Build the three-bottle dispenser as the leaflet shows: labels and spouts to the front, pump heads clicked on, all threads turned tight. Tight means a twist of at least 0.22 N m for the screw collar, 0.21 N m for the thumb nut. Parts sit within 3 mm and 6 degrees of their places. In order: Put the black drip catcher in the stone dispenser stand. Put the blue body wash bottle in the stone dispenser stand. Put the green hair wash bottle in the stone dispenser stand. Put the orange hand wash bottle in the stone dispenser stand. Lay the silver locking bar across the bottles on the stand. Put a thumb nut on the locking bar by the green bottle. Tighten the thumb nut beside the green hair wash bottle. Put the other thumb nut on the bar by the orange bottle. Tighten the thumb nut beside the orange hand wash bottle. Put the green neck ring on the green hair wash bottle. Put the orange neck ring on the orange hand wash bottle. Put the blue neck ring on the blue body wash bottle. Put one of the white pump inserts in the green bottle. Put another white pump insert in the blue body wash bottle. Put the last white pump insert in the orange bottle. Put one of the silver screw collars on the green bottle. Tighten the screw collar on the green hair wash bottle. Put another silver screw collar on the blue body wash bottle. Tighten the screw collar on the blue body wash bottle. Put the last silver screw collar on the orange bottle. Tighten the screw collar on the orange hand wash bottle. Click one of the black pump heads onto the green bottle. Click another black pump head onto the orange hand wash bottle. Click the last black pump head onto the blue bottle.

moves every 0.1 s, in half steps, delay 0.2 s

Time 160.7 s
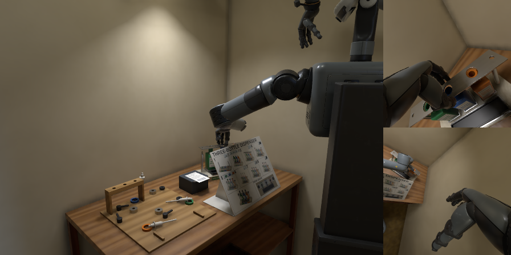C513 R640471563535592482490522597096t517487622i529606623m506607625r482607621e701448508 L554615637498600501535502406043t517482624i526423625m506423625r486457556e537550529

L499504498
L502500499500500500500
hold
hold
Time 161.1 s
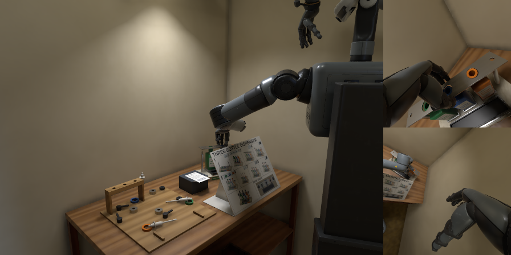C513 R640471563535592482490522597096t517487622i529606623m506607625r482607621e701448508 L553616637500600501536501407043t517482624i526423625m506423625r486457556e537551528

L500494500
L500490500
L500488500
L501490497
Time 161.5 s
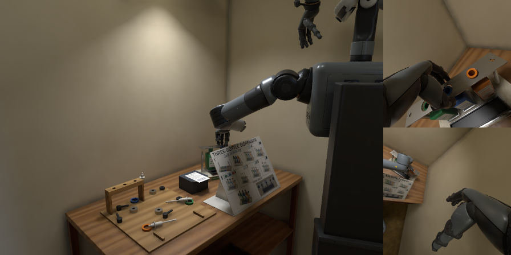C513 R640471563535592482490522597096t517487622i529606623m506607625r482607621e701448508 L553616637499600501535501406043t517482624i526423625m506423625r486457556e537551528

Lt502484497i500508499m499508498
hold
hold
L498498501501500497500
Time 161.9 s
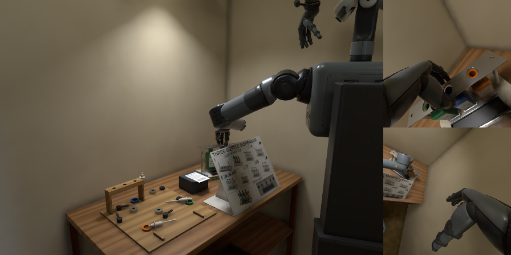C513 R640471563535592482490522597096t517487622i529606623m506607625r482607621e701448508 L553615637499600501535502406043t517482624i526423625m506423625r486457556e537550528

L498498501502500496500
hold
L499498498
hold
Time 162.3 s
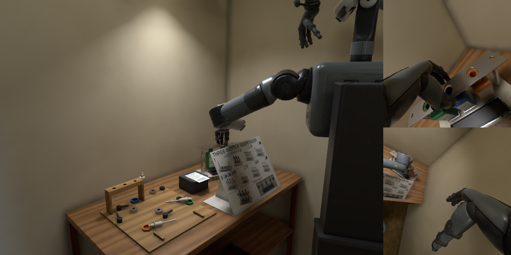C513 R640471563535592482490522597096t517487622i529606623m506607625r482607621e701448508 L553615638501600502535502406043t517482624i526423625m506423625r486457556e537550528

hold
L502498499
hold
hold
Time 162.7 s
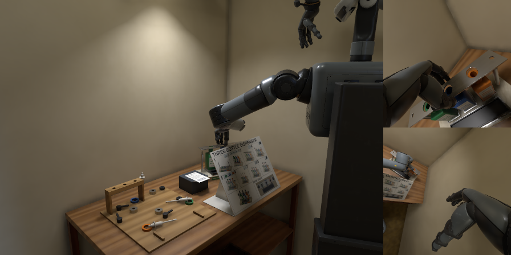C513 R640471563535592482490522597096t517487622i529606623m506607625r482607621e701448508 L553615637501600502535502406043t517482624i526423625m506423625r486457556e537550528

hold
hold
L501498497498502501500
hold
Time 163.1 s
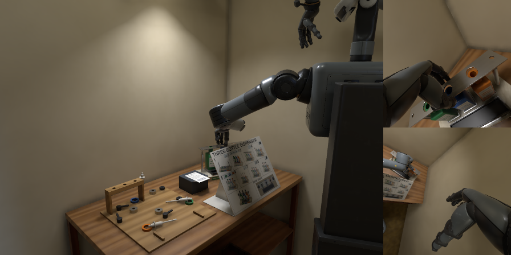C513 R640471563535592482490522597096t517487622i529606623m506607625r482607621e701448508 L553615637501600502535502406043t517482624i526423625m506423625r486457556e537551528

hold
L500496500499500503500
Le498492504
L502496499500500500500
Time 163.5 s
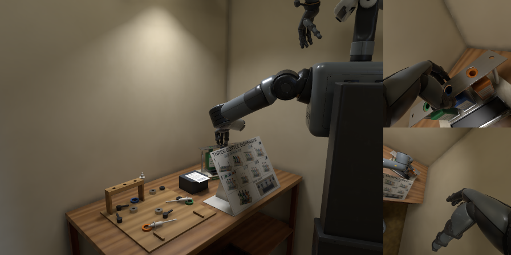C513 R640471563535592482490522597096t517487622i529606623m506607625r482607621e701448508 L553616637501600501535501406043t517482624i526423625m506423625r486457556e537550528

hold
hold
L499502498
L500504500
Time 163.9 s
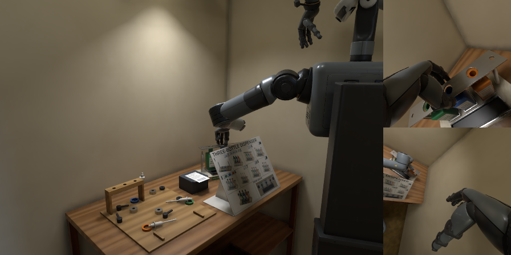C513 R640471563535592482490522597096t517487622i529606623m506607625r482607621e701448508 L553615637500600501535501406043t517482624i526423625m506423625r486457556e536549528

L502502499
L502498499
hold
hold
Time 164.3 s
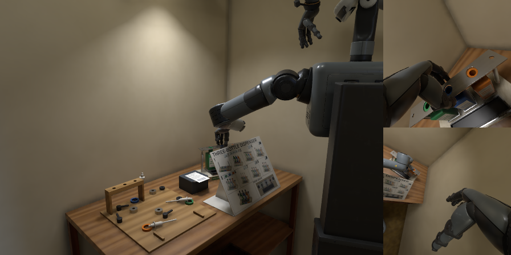C513 R640471563535592482490522597096t517487622i529606623m506607625r482607621e701448509 L553616637500600501535501406043t517482624i526423625m506423625r486457556e537550528

L502500499
hold
L500500500
Li500507499m499508498
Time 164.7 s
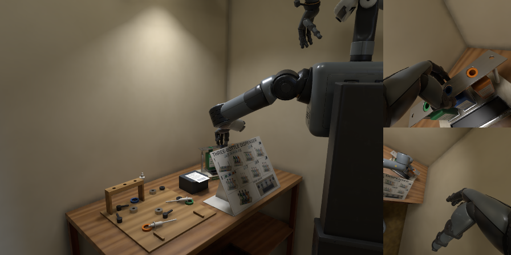C513 R640471563535592482490522597096t517487622i529606623m506607625r482607621e701448509 L553617637500600501535501406043t517482624i526423625m506423625r486457556e537550528

hold
hold
L503502498502502499500
L503508498
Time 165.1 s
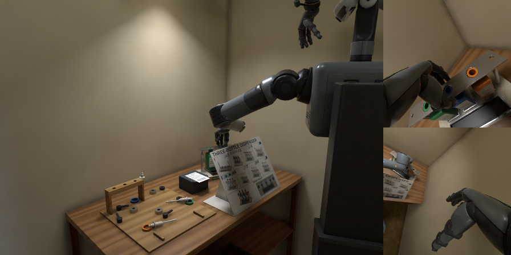C513 R640471563535592482490522597096t517487622i529606623m506607625r482607621e701448509 L553617637500600501535501406043t517482624i526422625m506423625r486457556e537550528

L502508496
L502502499
hold
hold
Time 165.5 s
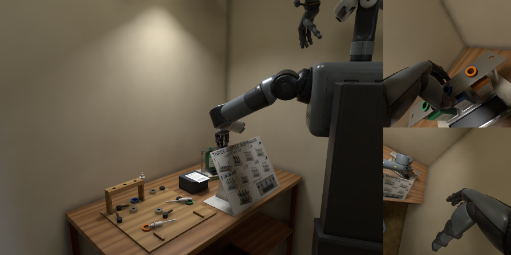C513 R640471563535592482490522597096t517487622i529606623m506607625r482607621e701448509 L553619637501600502534502406043t517482624i526422625m506423625r486457556e537551528

hold
L502498499498500501500
L500498500
L500498500499498503500i501508499m499508498
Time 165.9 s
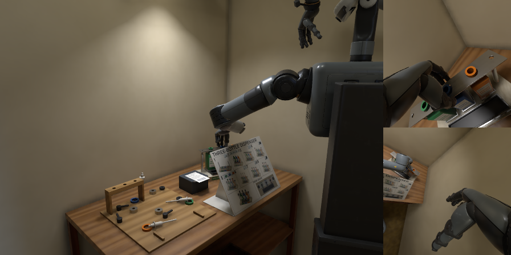C513 R640471563535592482490522597096t517487622i529606623m506607625r482607621e701448509 L553619637500600502534501406043t517482624i526422625m506423625r486457556e537551528

hold
hold
hold
L499502498i501508499m499508498
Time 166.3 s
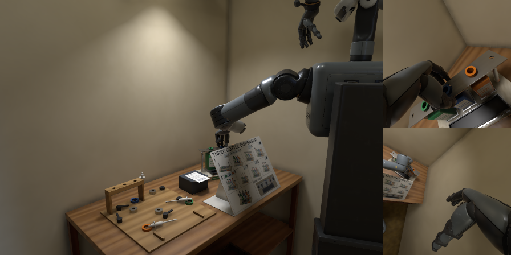C513 R640471563535592482490522597096t517487622i529606623m506607625r482607621e701448509 L553619637499600501535501406043t517482624i526422625m506423625r486457556e538551529

L499506498499502498500i501508499m499508498
Li501508499m499508498
Li501508499m499508498
L502498499i501508499m499508498
Li501508499m499508498
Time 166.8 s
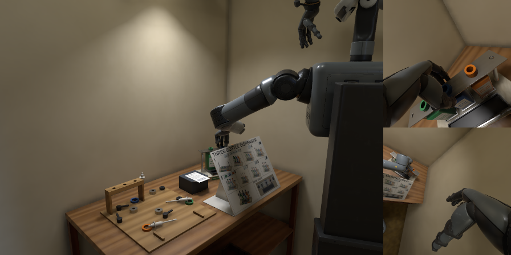C513 R640471563535592482490522597096t517487622i529606623m506607625r482607621e701448509 L553620637500600500534500406043t517482624i526422625m506423625r486457556e538552529

Li501508499m499508498
Li501508499m499508498
L500496500i501508499m499508498
Lt501484497i501508499m499508498
L500502500i501508499m499508498
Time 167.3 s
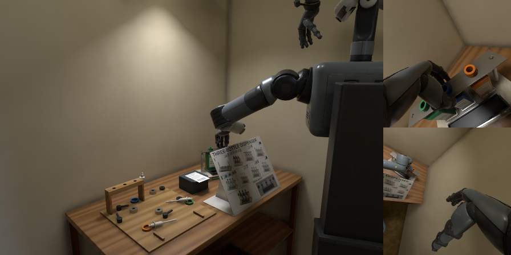C513 R640471563535592482490522597096t517487622i529606623m506607625r482607621e701448509 L553620637500600500534500406043t517482624i526422625m506423625r486457556e538552529

L500512500i501508499m499508498
L502516499i501508499m499508498
L502510499i501508499m499508498
L502504499i501507499m499508498
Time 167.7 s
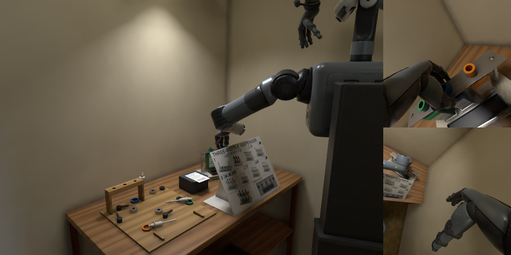C513 R640471563535592482490522597096t517487622i529606623m506607625r482607621e701448509 L553622637500600500534500406043t517482624i526422625m506423625r486457556e539552529

Lt501485497i501507499m499508497
Li501507499m499508497
Li501507499m499508498
L500500500t501484497i501507499m499508498
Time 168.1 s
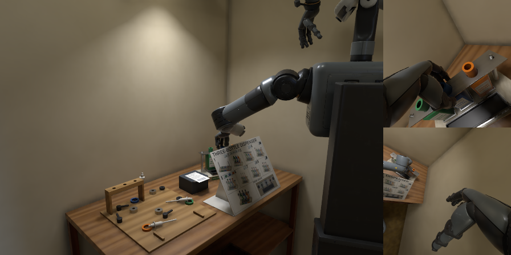C513 R640471563535592482490522597096t517487622i529606623m506607625r482607621e701448509 L553623637500600500534500406043t517482624i526422625m506423624r486457556e539553529

Lt500492499i500504500m499504499
Lt500499500i500499500m500501500
L500498500t500501500m500499500
Lt500501500i500498500m500498500
Lt500502500i500498500m500498500
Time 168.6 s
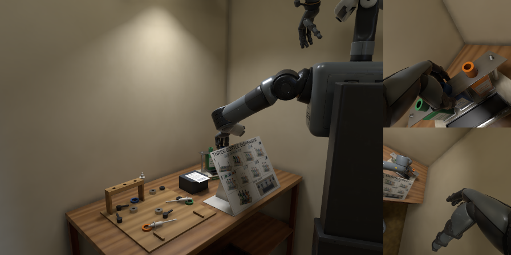C513 R640471563535592482490522597096t517487622i529606623m506607625r482607621e701448509 L553624637500600500534500406045t517483624i526421625m506422624r486457556e539553529

Lt500502500i500497500m500497500
L500490500t500507500i500496500m500496500r500502504
L499478498500498500500t500505500r500503506
L501466497r500502507
L502456499r500501506
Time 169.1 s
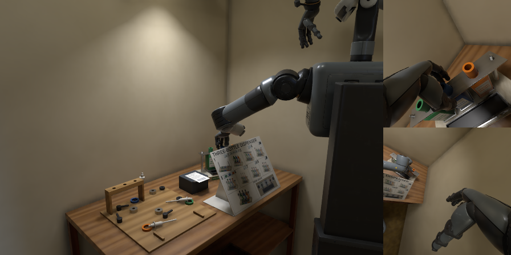C513 R640471563535592482490522597096t517487622i529606623m506607625r482607621e701448509 L553623637500600501534501406052t517487624i527418625m506419624r486458557e539553529

L500456500r500500504
L500466500r500500503
L500476500
hold
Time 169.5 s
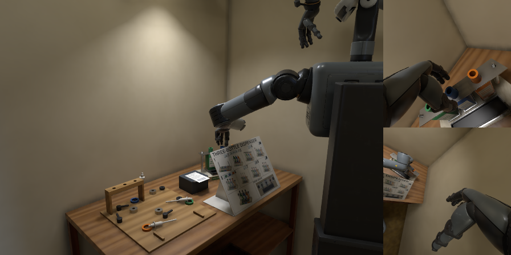C513 R640471563535592482490522597096t517487622i529606623m506607625r482607621e701448509 L553614637500600501535501406057t517490624i527417625m506417624r487460565e537549528

hold
hold
hold
hold
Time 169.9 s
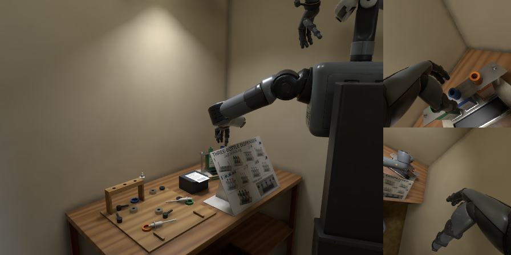C513 R640471563535592482490522597096t517487622i529606623m506607625r482607621e701448509 L553611637500600500534500406057t517490624i527417625m506417624r487460567e536548528

hold
L498500501
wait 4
R502506499e499506498 Le496498500
R500512500e499514498 L502498499e493502500
R500518500e498520501 Le492508498
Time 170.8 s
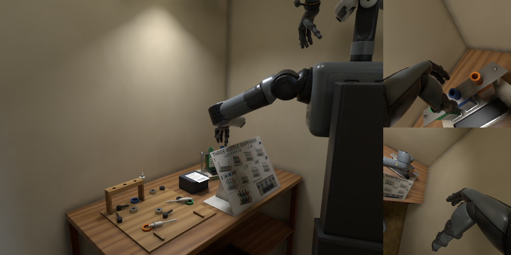C513 R640471563535592482490522597096t517487622i529606623m506607625r482607621e701448509 L553611637500600500534500406057t517490624i527417625m506417624r487460567e536548529

R500522500e500524500 L500498500e492512498
R500528500e500528500 Le492514498
R502532499e500532500 Le490516499
R502536499e500538500 Le490518499
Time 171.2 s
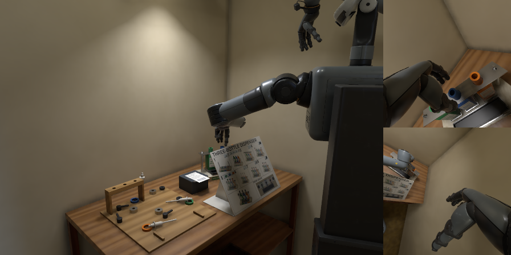C513 R640475563535592482490522597096t517487622i529606623m506607625r482607621e701452508 L553611637500600501534501406057t517490624i527417625m506417624r487460567e534550529

R502538499e500540500 L500498500e490522499
R500540500e500540500 Le492522498
R500542500e500540500 Le492520498
R500542500e500540500 Le493520500
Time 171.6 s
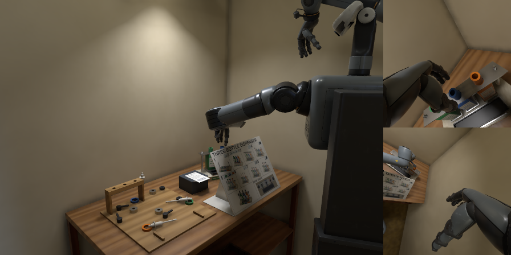C513 R641483563535592482490522597096t517487622i529606623m506607625r482607621e701460508 L553611637500600501534501406057t517490624i527417625m506417624r487460567e532554528

R500538500e500540500 L500498500502500499500e493522500
R499536498e497540499 Le493522500
R501534497e499538498 Le494520502
R502530499e500532500 L500500500e497516502
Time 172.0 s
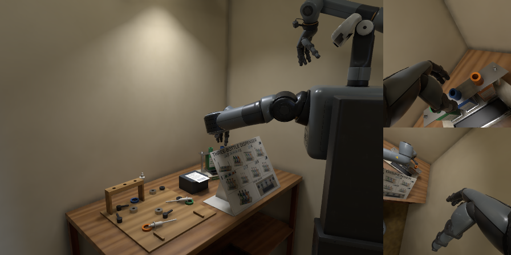C513 R640492563535592482490522597096t517487622i529606623m506607625r482607621e701469508 L553611638500600501534501406057t517490624i527417625m506417624r487460567e531559528

R500526500e500524500 Le497514502
R500520500e500518500 Le498510501
R500514500e500514500
R502508499e500508500
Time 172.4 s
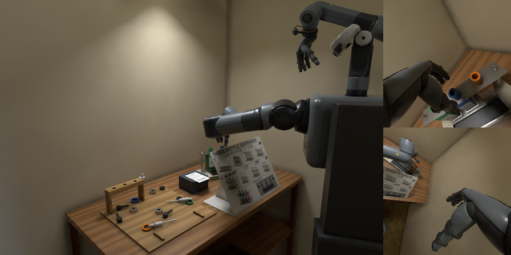C513 R640499563535592482490522597096t517487622i529606623m506607625r482607621e701476508 L553611637500600501534501406057t517490624i527417625m506417624r487460567e530562528

hold
hold
L500462500t500498500i500502500m500502500
L500424500t500495500i500505500m500505500
